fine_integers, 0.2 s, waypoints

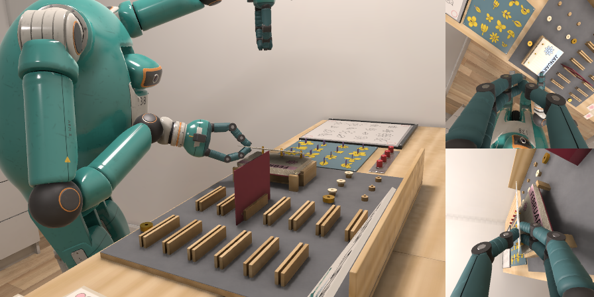R 397 -126 99, 97 3 -25, -23 -29 -93, 0, tips 0 -8 145, 12 6 146, -12 5 147. L 468 -18 336, 0 0 -100, -1 -100 0, 0, tips 0 5 145, 12 -3 146, -12 -3 146. Base. Camera 312 -1148 375, 3 96 -26, 100 -4 -5
39745,-12642,9917,-16407,11885,-12438,0,0,-765,14475,1152,624,14616,-1151,535,14662,46798,-1767,33608,-31388,233,-74,0,0,531,14496,1151,-329,14602,-1152,-329,14602,0,0,0

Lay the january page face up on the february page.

39744,-12643,9922,-16377,11883,-12444,0,0,-921,14480,1152,732,14623,-1152,692,14667,46813,-1774,33587,-31388,233,-75,0,0,428,14438,1152,-233,14586,-1151,-233,14586,-5,-3,0
